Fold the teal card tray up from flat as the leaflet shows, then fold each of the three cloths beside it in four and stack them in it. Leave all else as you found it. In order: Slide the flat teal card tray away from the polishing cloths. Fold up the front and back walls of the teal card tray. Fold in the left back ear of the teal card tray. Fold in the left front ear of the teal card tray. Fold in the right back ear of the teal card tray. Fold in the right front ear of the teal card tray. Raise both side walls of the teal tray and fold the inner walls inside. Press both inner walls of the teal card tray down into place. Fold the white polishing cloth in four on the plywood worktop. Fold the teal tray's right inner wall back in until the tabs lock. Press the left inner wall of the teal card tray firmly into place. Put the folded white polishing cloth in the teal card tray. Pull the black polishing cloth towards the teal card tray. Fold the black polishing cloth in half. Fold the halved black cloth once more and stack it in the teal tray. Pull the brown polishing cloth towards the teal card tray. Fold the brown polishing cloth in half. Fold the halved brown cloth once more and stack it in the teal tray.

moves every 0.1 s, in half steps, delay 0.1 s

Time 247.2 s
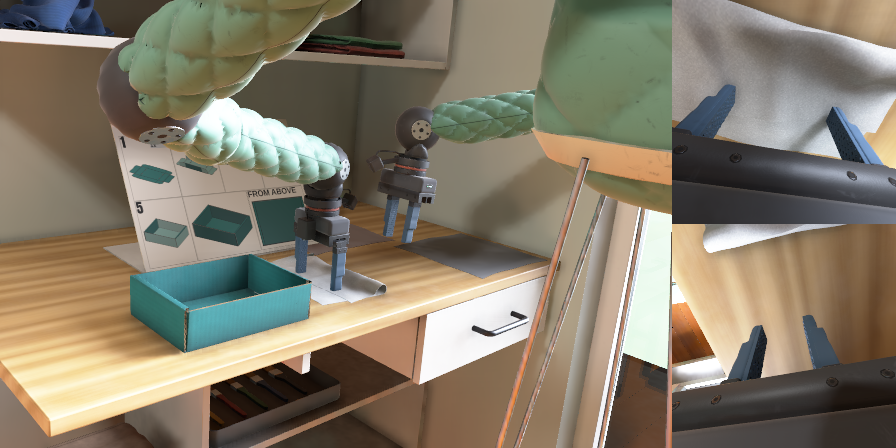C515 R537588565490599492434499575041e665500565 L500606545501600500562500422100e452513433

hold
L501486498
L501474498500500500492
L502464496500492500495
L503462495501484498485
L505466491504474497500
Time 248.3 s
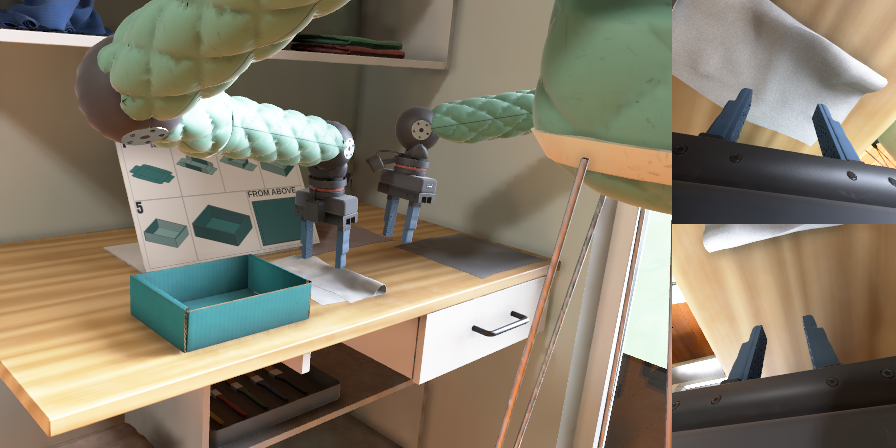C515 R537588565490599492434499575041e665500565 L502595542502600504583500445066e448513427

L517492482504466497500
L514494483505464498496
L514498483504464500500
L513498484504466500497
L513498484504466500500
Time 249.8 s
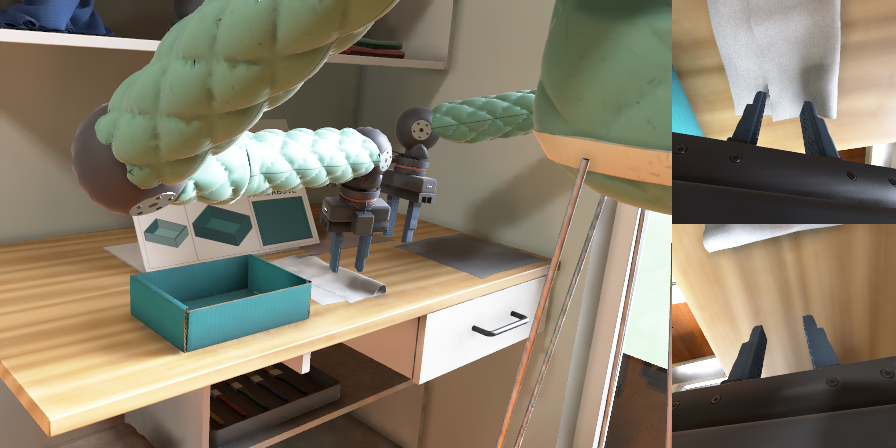C515 R537588565490599492434499575041e665500565 L513595531492599514591501541034e454532413

L512504486505466503500e521522500
L512504486505470503500e520518502
L511502488504474500496
L508502489503480499500
L507502492502486501500
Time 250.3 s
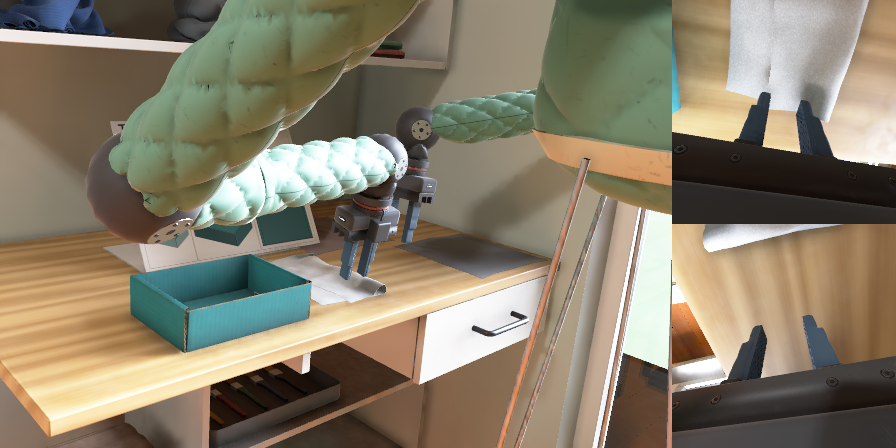C515 R537588565490599492434499575041e665500565 L516596528487598515577500564030e457537411

L503498495502492501500
L502498496
hold
hold
L498500495500502500495
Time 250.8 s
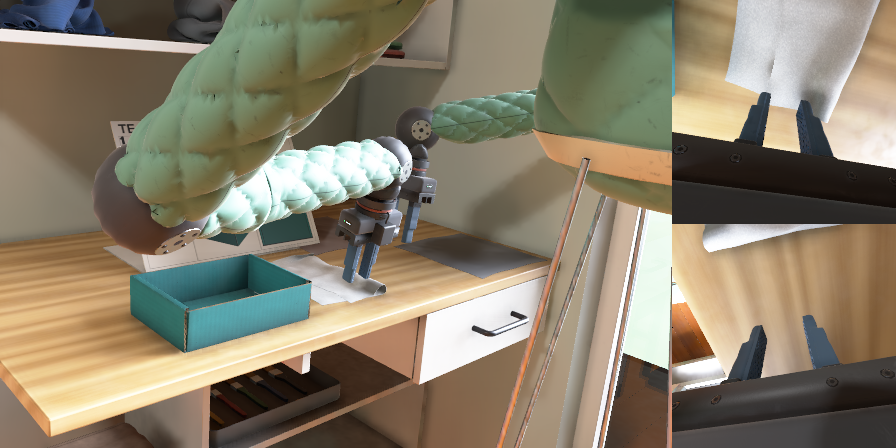C515 R537588565490599492434499575041e665500565 L517597527486598515572500569030e459539411

L497502489502506501484
L494508485504508505500
L494512485504510505484
L495518488504510505500
L496522491506510506500
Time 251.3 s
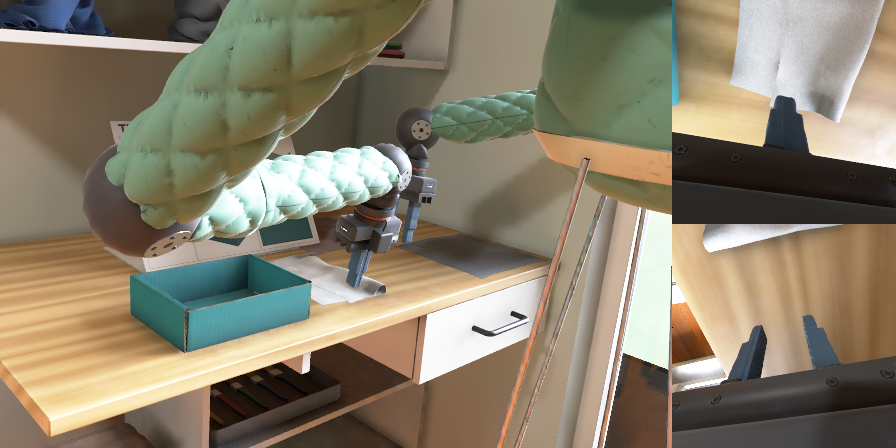C515 R537588565490599492434499575041e665500565 L515599525485597518577500564000e457539408

L499520493504508505500
L500518496
L501514498e502498508
L501508498e502498508
L498500499
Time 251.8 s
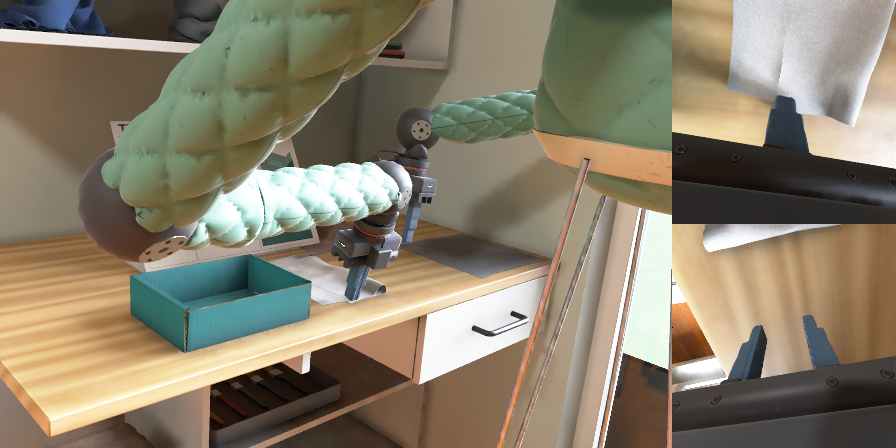C515 R537588565490599492434499575041e665500565 L515605524483596521579501561000e457539406

L499500497
hold
hold
L496498495
L493498492500502500500
L490498490
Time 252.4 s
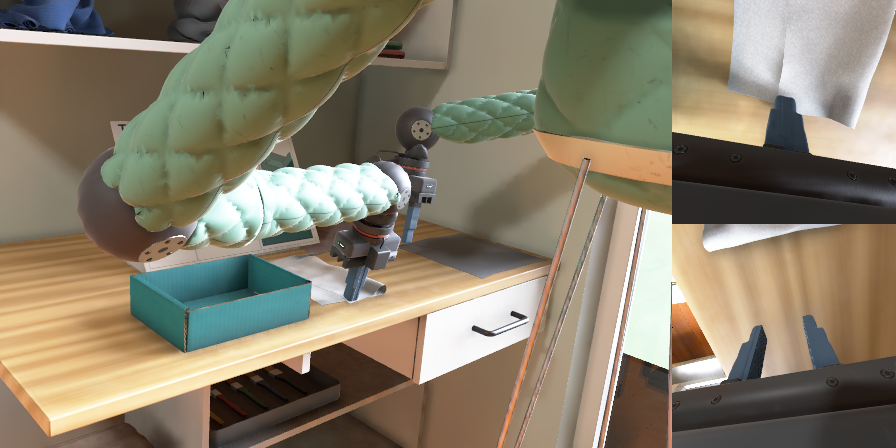C515 R537588565490599492434499575041e665500565 L514605524483596521579500561000e456539406

L486498488500502500500
L483498486500502500500
L483498486
L483498486500504500500
L483498486
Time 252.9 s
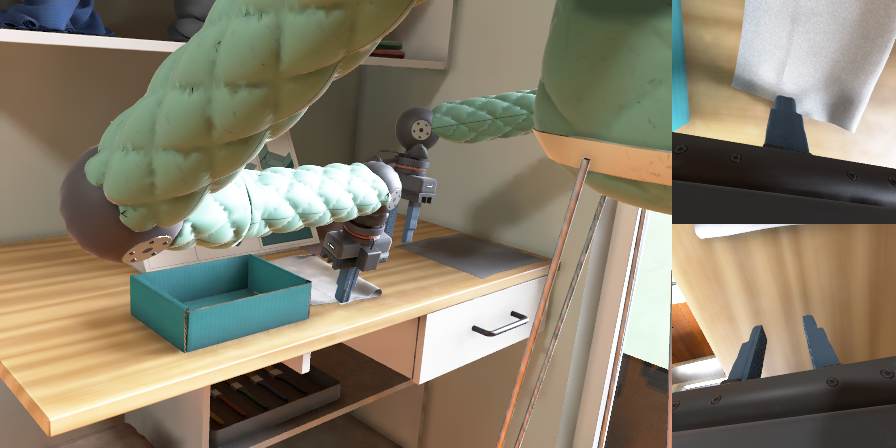C515 R537588565490599492434499575041e665500565 L511605521484596522581500559000e454538403

L481498485500502500500
L483498486500502500500
L484498487
L486498488502502501500e490492497
L489498492
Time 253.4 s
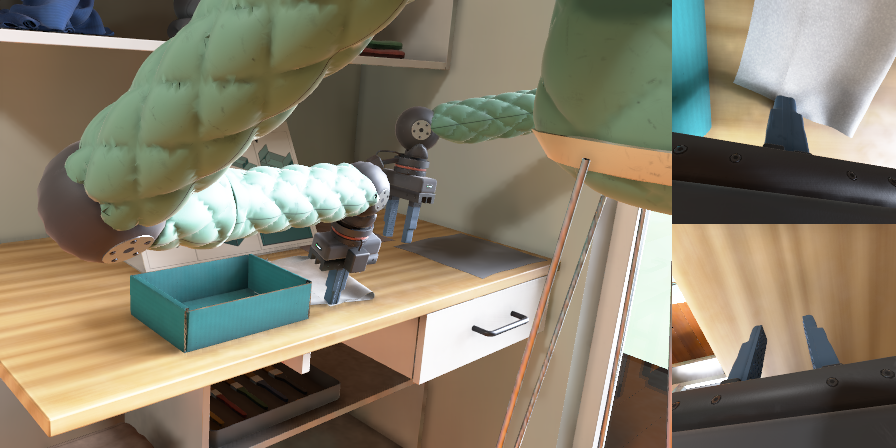C515 R537588565490599492434499575041e665500565 L506605518484596522582500557000e451537399

L492498493500502500500
hold
hold
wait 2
L507498499500498500500
L512498502500494500500
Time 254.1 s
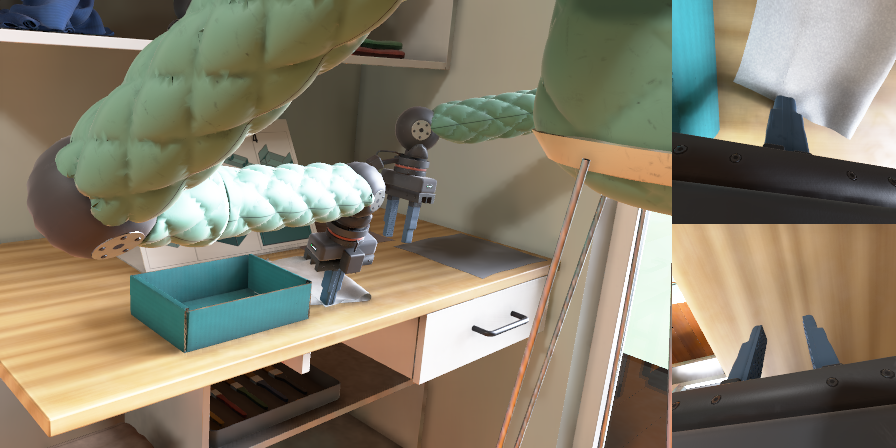C515 R537588565490599492434499575041e665500565 L504605517484596522583501556000e449536397

L519498506500492500500
L525498509500488500500
L529498509500486500500
L530498512502486501500
L531498514502486501500
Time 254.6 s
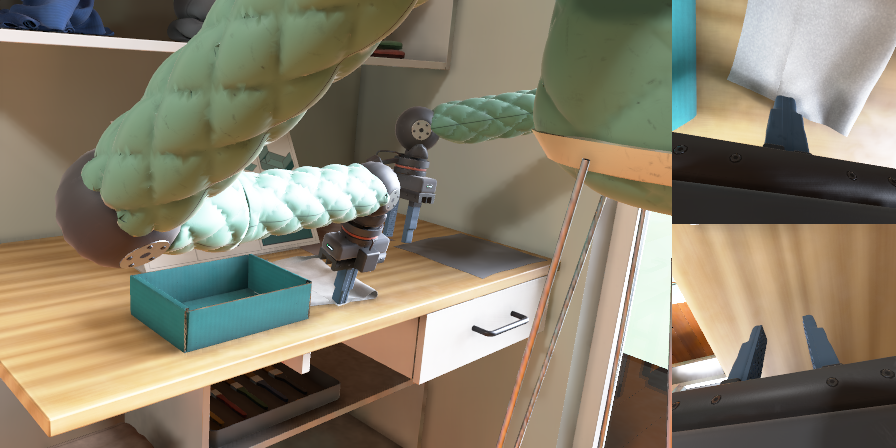C515 R537588565490599492434499575041e665500565 L511605520482596520577500564000e454539401

L531498514500486500500e532510533
L530498516500484500500e531510535
L527500517500484500500e532512533
L525498516500486500500e532512529
L521498511500488500500e528508524
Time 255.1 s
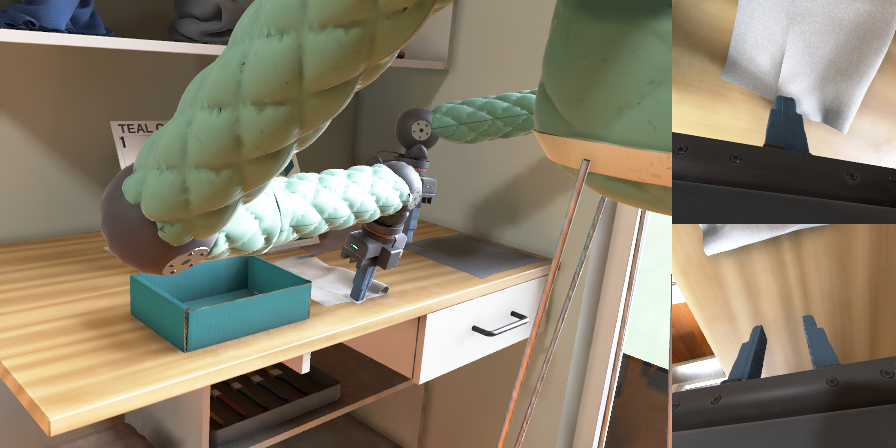C515 R537588565490599492434499575041e665500565 L518605525479596518567501574000e461543408

L518500510503492499500
L511500506502494501500
hold
hold
hold
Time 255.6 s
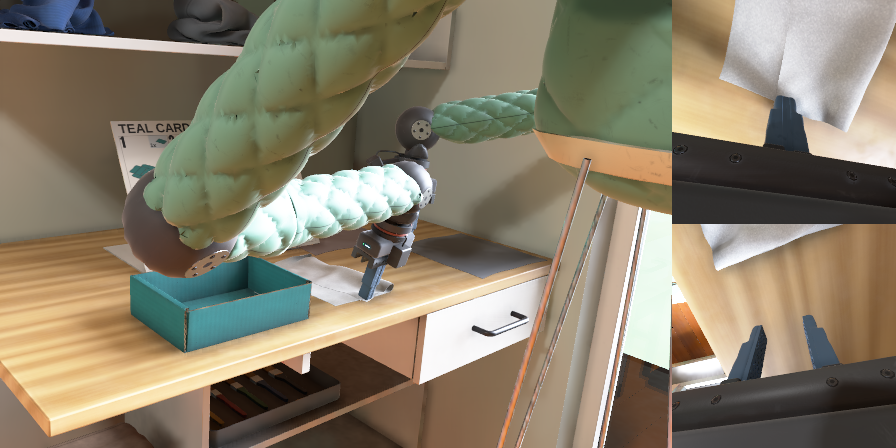C515 R537588565490599492434499575041e665500565 L521605527478596517562500578000e466544411

hold
L501486498499502497511
L504474502497502496530
L509470509497504496500
L514476512497506496500
L507484508
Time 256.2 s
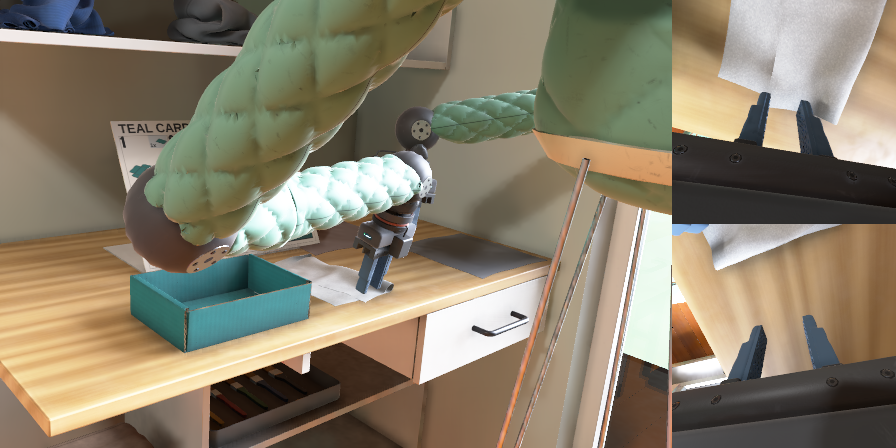C515 R537588565490599492434500575041e665500565 L523601529481597516564500577030e466543413

L502492501
hold
hold
L495502493502496501497
L492506489504492505500
L492514489506490506500
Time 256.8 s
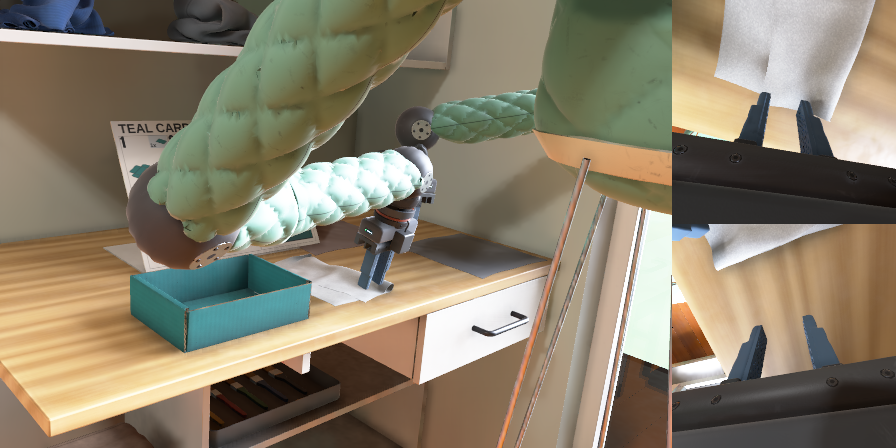C515 R537588565490599492434499575041e665500565 L523600529481597516564500577030e466543413

L496518491504492505497
L498520495503496504500e508502507
L499514497
L501506498
hold
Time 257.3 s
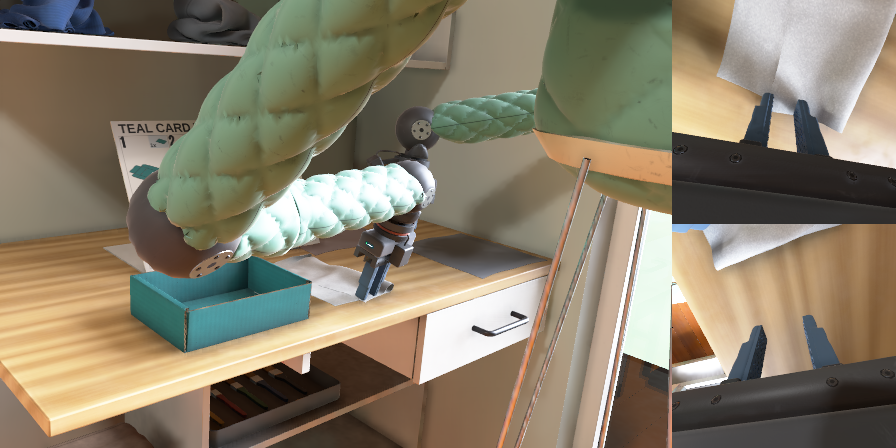C515 R537588565490599492434499575041e665500565 L522605528477596518560500580024e467545412

hold
L501500498500500500493
L503500499500500500490
L503500499
L504500502500500500491
L504500502500500500494
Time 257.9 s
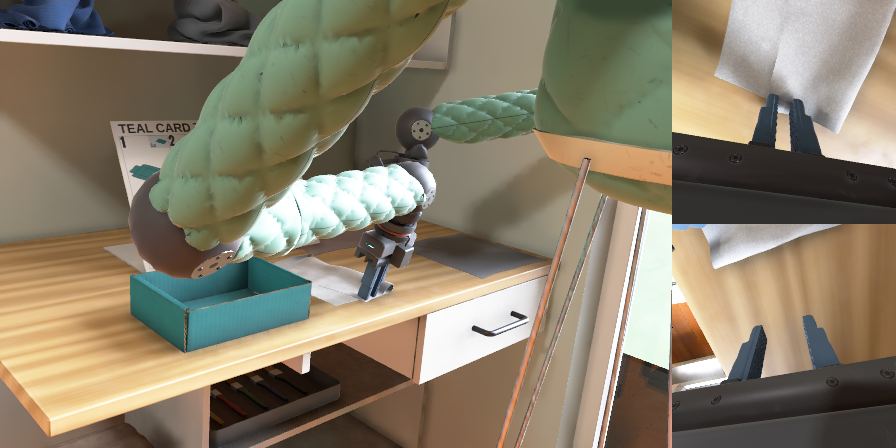C515 R537588565490599492434499575041e665500565 L522605528477596518560500580010e467545412

L504500502500500500496
L504500502
L504500502
L504500502
hold
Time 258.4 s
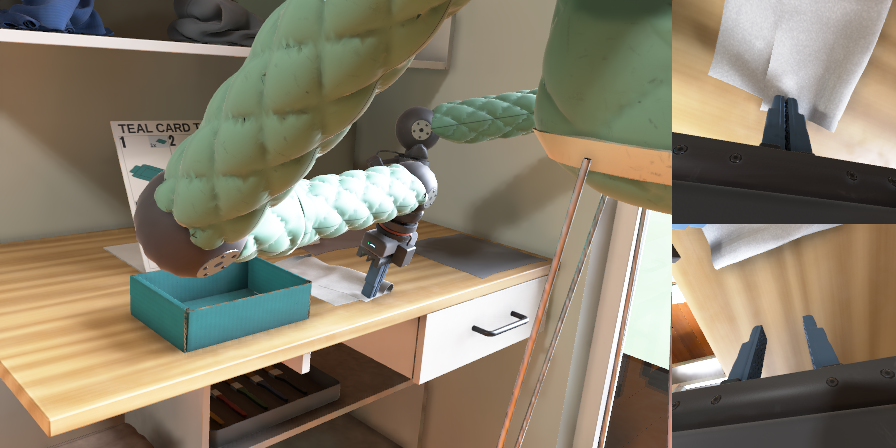C515 R537588565490599492434499575041e665500565 L523605530477596518560500580002e468545413

L503500499
hold
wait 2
L501494498
L500488500
L501480503
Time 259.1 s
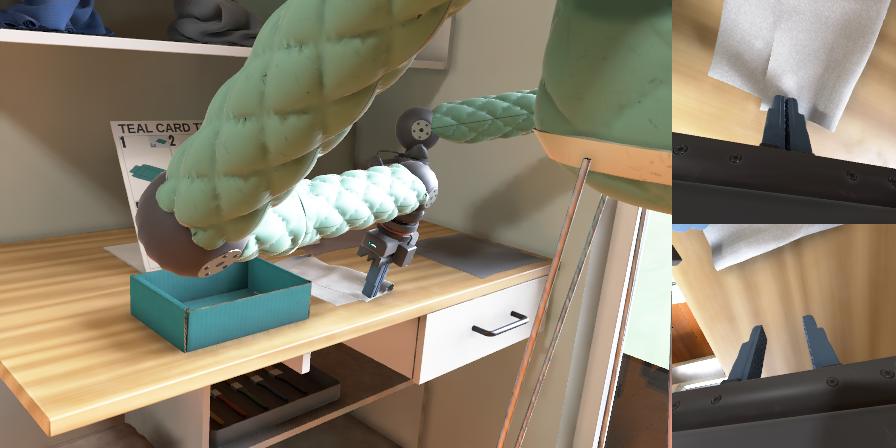C515 R537588565490599492434499575041e665500565 L523605530477596518560500580002e468545414

L501476503500500500495
L502476501
L500476500
L500478500
L500482500
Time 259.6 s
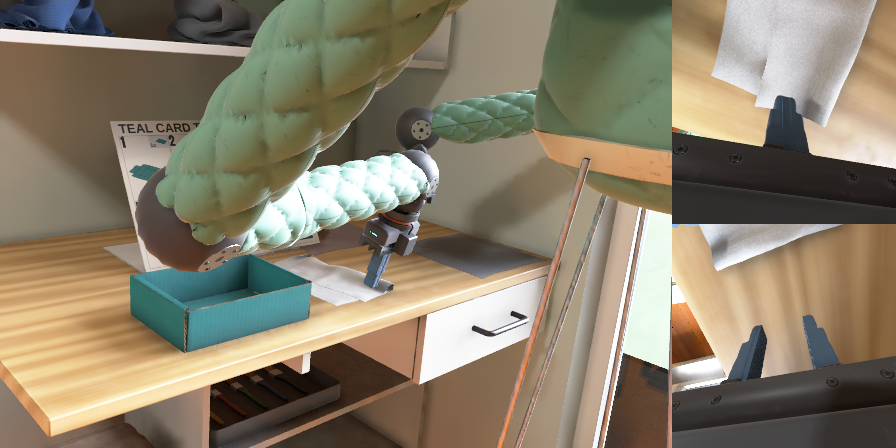C515 R537588565490599492434499575041e665500565 L523600531477596517560500580000e468544415

L500488500
hold
hold
hold
hold
Re495530488
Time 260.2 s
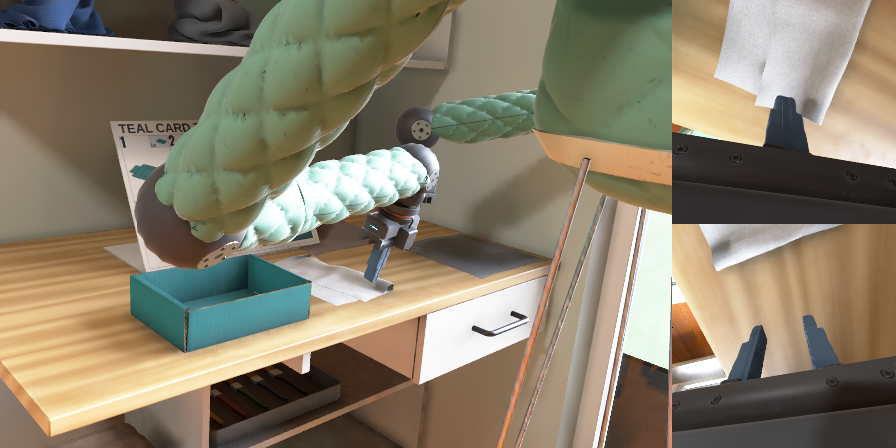C515 R537588565490599492434499575041e665500565 L523598531477596517560500580000e468543415

Re499548477 Le501494512
Re500556470
Re498556470
Re497558469
Re496560466
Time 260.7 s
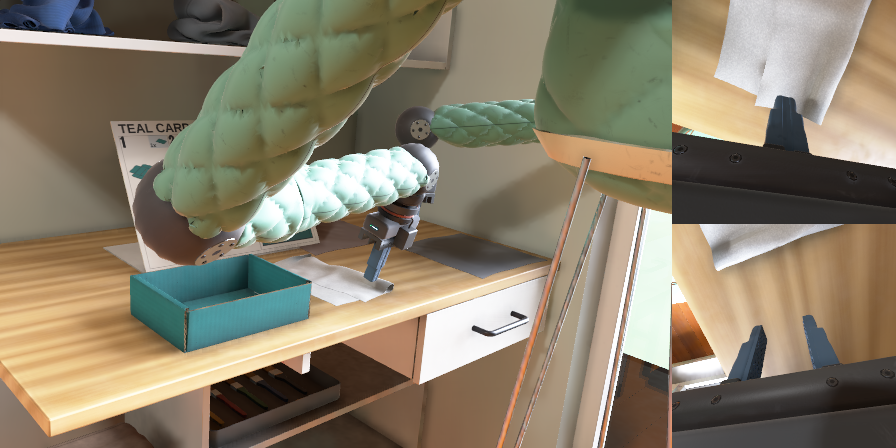C515 R537588565490599492434500575041e666509559 L523598531477596517560500580000e467542416

Re494560465
Re490560463
Re488564459
Re487564457
Re485566453
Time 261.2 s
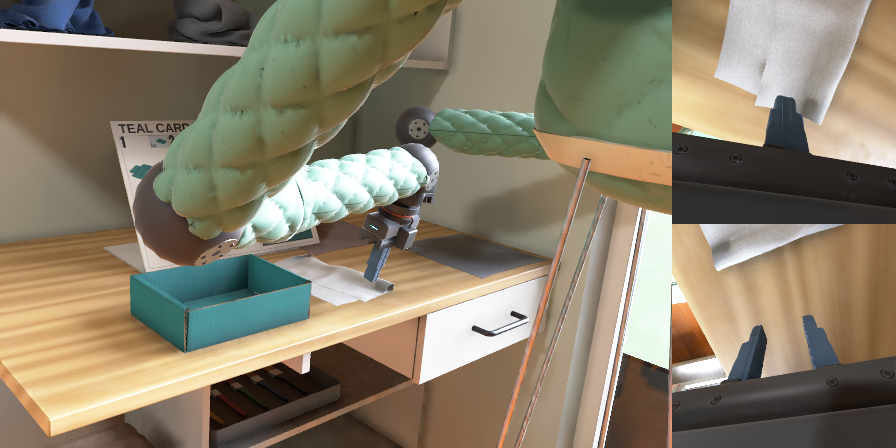C515 R537588565490599492434500575041e667524550 L523598531477596517560500580000e467543416

Re481566451
Re477564451
Re473564449
Re469564447
Re465564443
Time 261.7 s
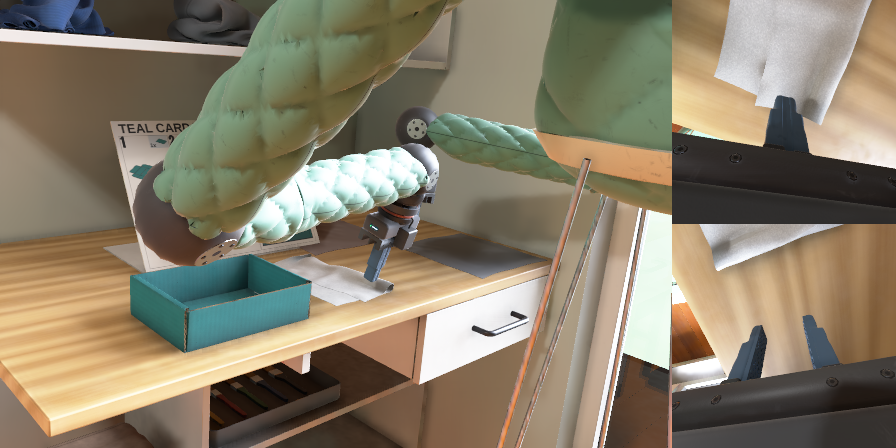C515 R537588565490599492434500575041e665540537 L523598531477596517560500580000e467543416

Re465556447
R499496497501500498500
Re484512491
hold
R502498496
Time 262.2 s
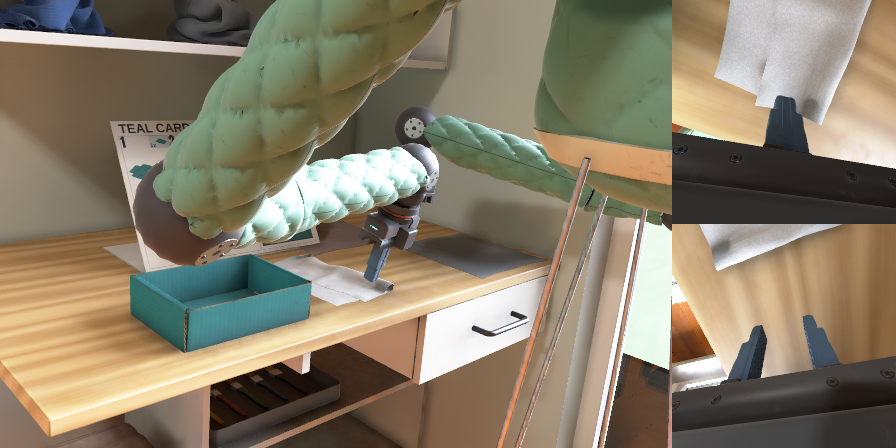C515 R537588565491599492434500575041e660551526 L523598531477596517560500580000e467542416

hold
R499496497
R491496500500494500500 L500496496
R482496504502486501500 L498494495499500497510
R471494507503478499500 L497494494497502496508
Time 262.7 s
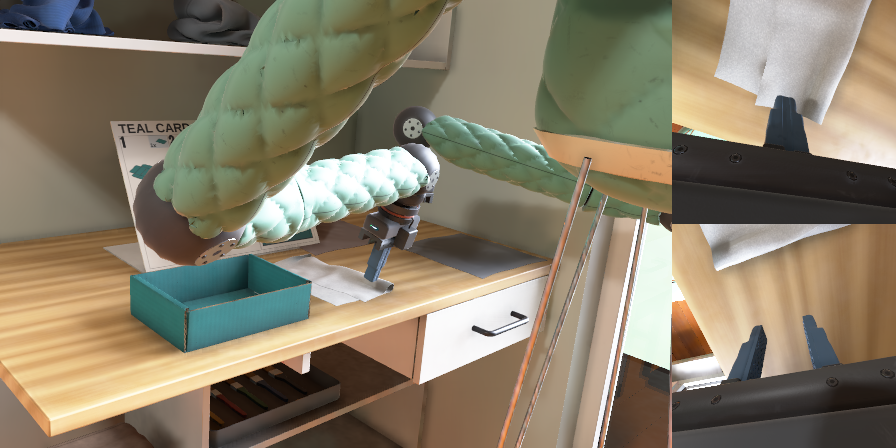C515 R536588565491599492432500573041e659551526 L523598531477596517560500580000e467542416

R462494511503474499500 L495492493496504495511
R453494511503468499500 L494492490496504495500
R451494510503464499500 L492492489497504494509
R451492507504462497500 L493494487495504493500
R451494506504462497500 L491494486494504494505
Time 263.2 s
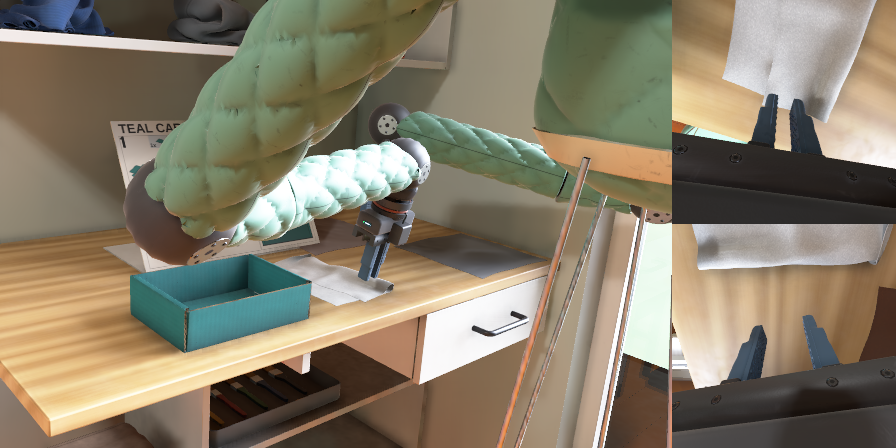C515 R524587569495600492412500548041e646547536 L522597529483598514563500578015e465542414

R452496504503462499500 L491494488494504494500
R452496501503462499500 L489494487497504494504
R453496499503464499500e443496517 L489494487497504494500
R454496498504464502500 L489496487497504494505
R452498497504464502500 L488496489494504494500
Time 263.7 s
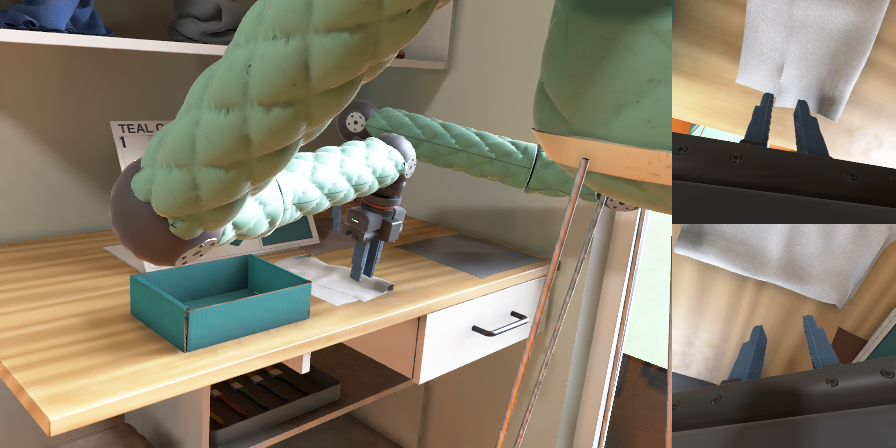C515 R512587570499600493402500519041e636545541 L519596527488599511566500576029e463541412

R452498497504462500500 L489496487494504494504
R452498492504464500500 L488496489495504493500
R453498490504464500500 L486498488497502494503
R453500486504462500500 L486498488496502495500
R452500483504462502500 L486498488496502495503
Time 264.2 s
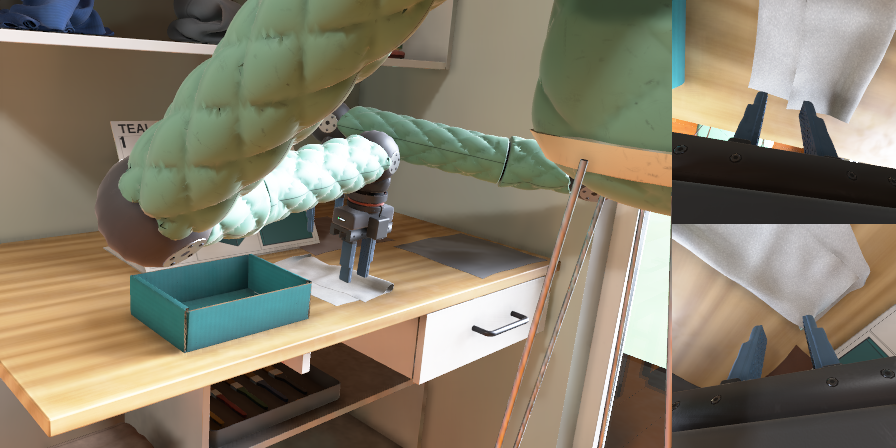C515 R499588569500600496401500484041e624542545 L515596524494600506568500574036e460541409

R455502478504464502500 L486500488496500495500e491492500
R455502474504462500500 L483500489496500495503
R452506467503462499500 L482500490
R449510459502464501500 L485500490497502496500
R451512455501466503500 L487500491497502496500
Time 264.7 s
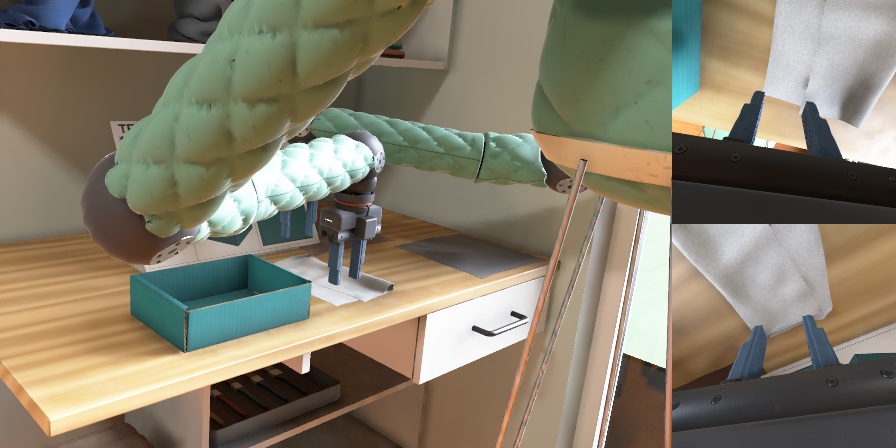C515 R486590562501600499412500452041e613540547 L511597522497600503568500573042e458540407

R458512459502470501500 L486500492497500496503
R466510466502478501500e457506486 L490500493496500498500
R478508474502484501500 L494498494
R488504484 L497498496
hold
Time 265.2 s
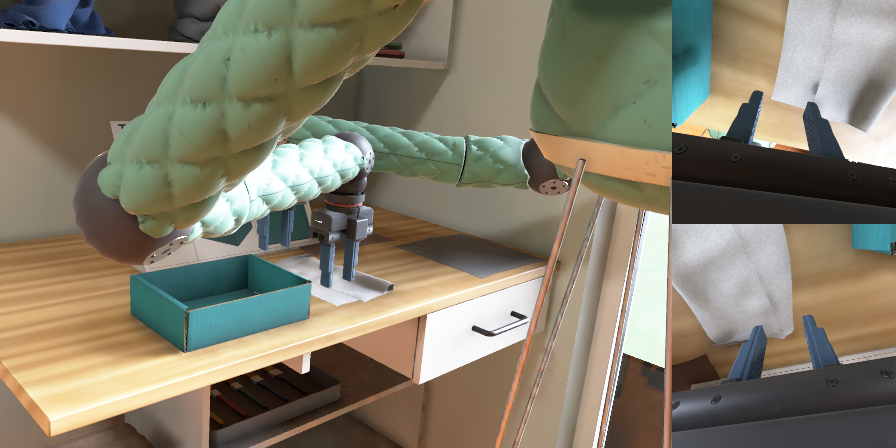C515 R477594554500600500425500434041e604540545 L508597521500600500569500573045e456539406

hold
hold
R500500496500498500500 L501500498501500498500
R501506494501498498497 L501504498
R500512491501498498500 L503508499
R503516490503496499500 L504510500501500498500
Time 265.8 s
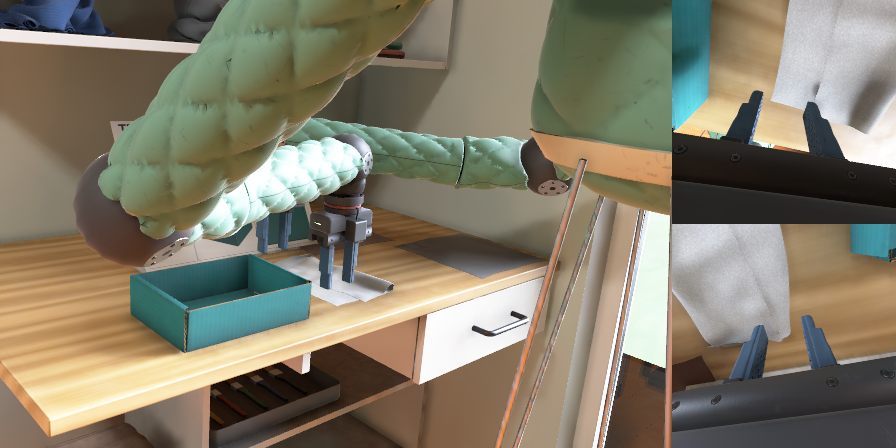C515 R477595553501600501426501433038e603541544 L508598521500600500569499573045e457540405

R503520490504496497500 L504514500
R502522492504496497497 L503516499503500499500
R501524494504496497500 L503516499
R503524495502496496500 L501516498
R502520496 L501514498
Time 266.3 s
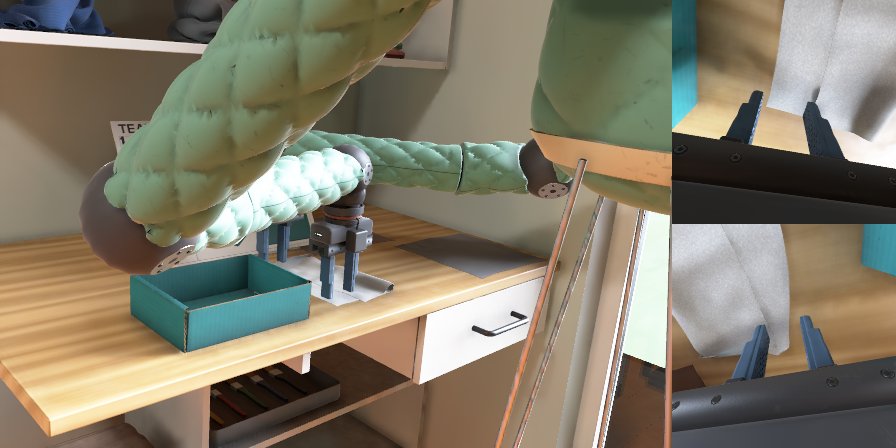C515 R477602552503600503428504430035e602542543 L509603521501600502569498573045e458542405

R499518497 L499512497
R499514497 L501508498
R499508497 L501504498
hold
hold
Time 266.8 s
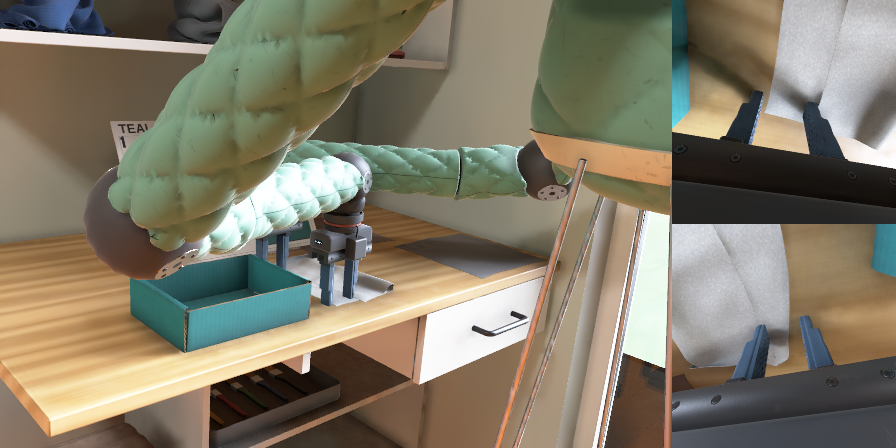C515 R477606552504600503429505430035e602543542 L509606522501600502569498573045e459543404

hold
R501498498503500499496 L501498498501500498492
R503498499503500499490 L503498499501500498486
R504500500 L504498502
R506500501501500498491 L505498503500500500490
R507498504502500496500 L505498503500500500490
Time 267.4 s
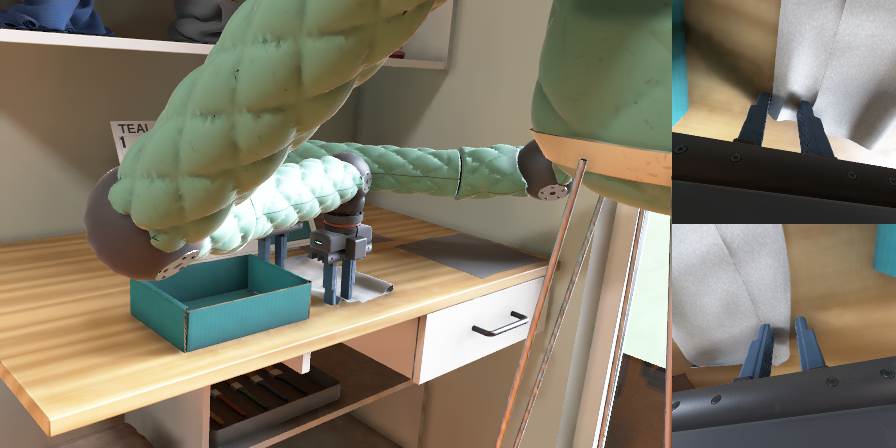C515 R478606552504600504429505430025e602543542 L509606522502600502569497573031e460543405

R507498504505500496490 L505500503501500498496
R505498503505500496490 L505500503
R505498503505500496497 L506498501503500499493
R505498503 L506498501
R507498504503500499497 L505500503501500498497
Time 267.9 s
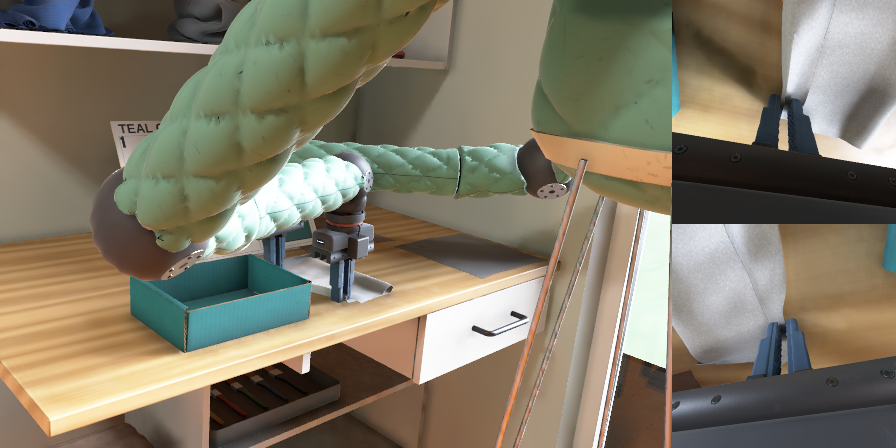C515 R479606553507600507429510430008e601542543 L511606523503600503569496573010e461543405

R507498504 L505500503
R505498503 L505498503
R504498502 L506498501
R504498502 L506498501502500501495
hold
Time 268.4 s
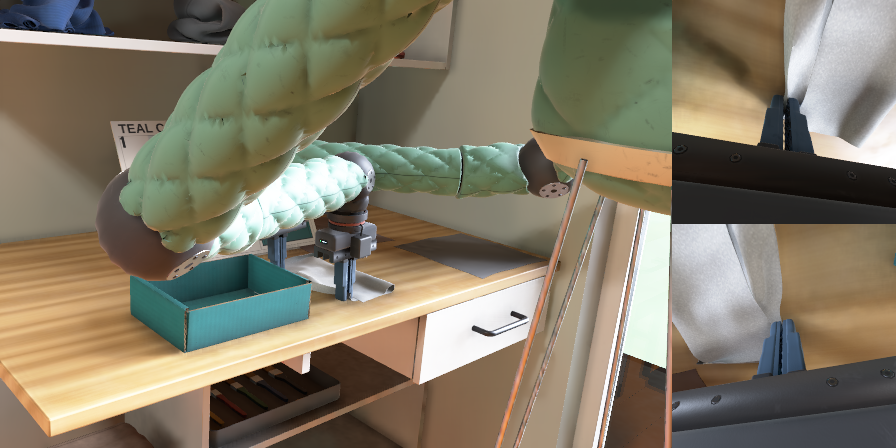C515 R480606554507599507429510430001e602542543 L512606525504600503569495573004e462543407

hold
L501498498
hold
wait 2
R499488497493500505509
R496478498487500511522
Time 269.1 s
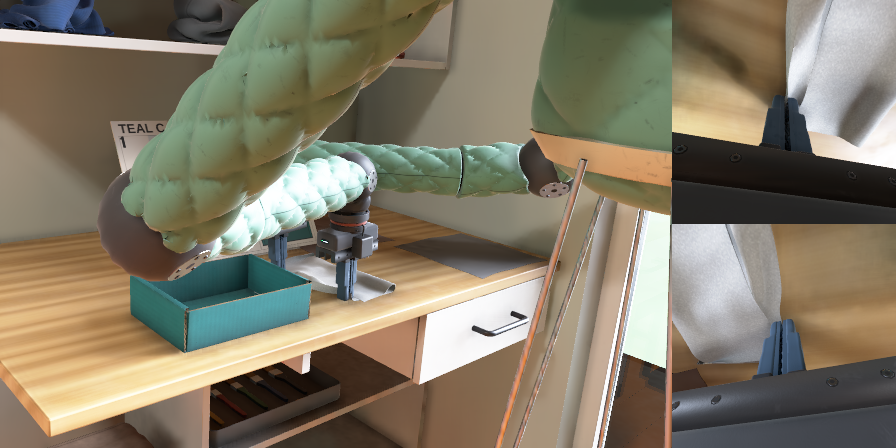C515 R480606554507600507429510430000e603541543 L513606525504600504569495573002e462544407

R494468506488500509500
R491464513494500506529
R486466522498500504500
R483474527499500502503
R483482527
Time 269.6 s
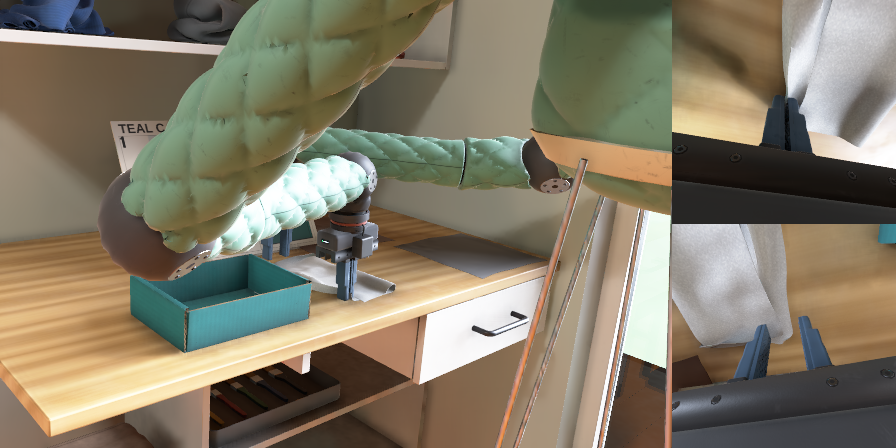C515 R477598559500600500429500430035e603539546 L513606525504600504569495573002e462544407

R488488523
R496494512
hold
hold
hold
R499498497500506500500
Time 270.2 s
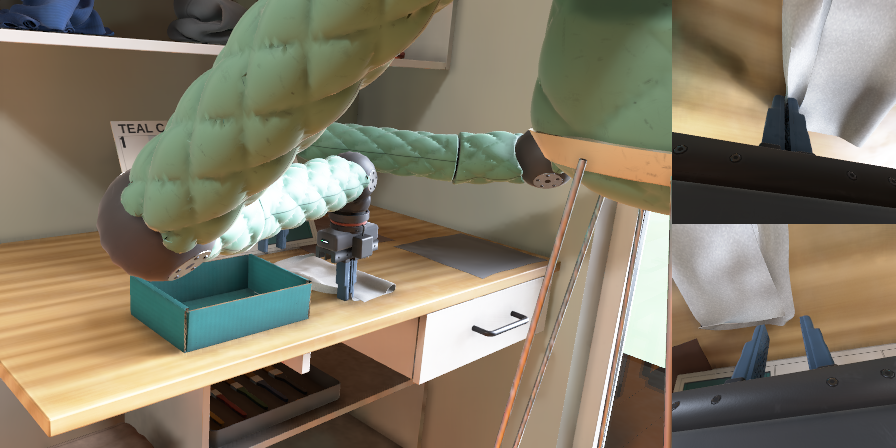C515 R476597563500600500429500430035e601538547 L513606525504600504569495573002e462544407

R498498499500514500497e482510488
R498496499500522500500
R498498499501528498500
R498498499503532499500
R496498498502532501500
